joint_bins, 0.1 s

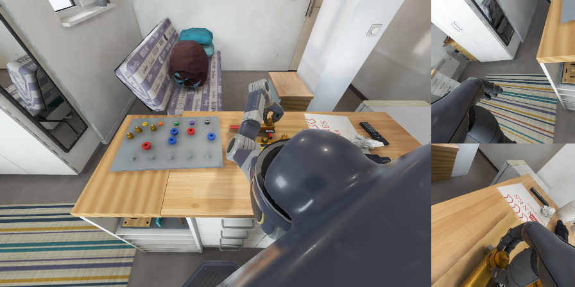R joints 42 57 28 46 -54 -79 59, 361 -730 986, 0 1 -100, -49 -87 0, 27, tips 15 26 125, 23 68 125, 6 67 125, -10 43 56, -22 42 51. L joints 89 54 -77 120 50 -82 18, 422 329 1065, 0 0 -100, -100 0 0, 96, tips 15 12 123, 21 -106 124, 4 -106 125, -13 -107 122, -28 -104 102. Torso joints 690. Base. Head -45 48. Camera 90 -56 1549, 47 -47 -74, -71 -71 0

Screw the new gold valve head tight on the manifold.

132 118 127 144 158 139 77 89 128 128 128 128 128 128 128 128 128 128 128 128 128 128 128 128 128 128 128 128 128 128 255 128 128 128 128 128 128 128 128 128 128 128 128 128 128 128 128 128 128 128 128 128
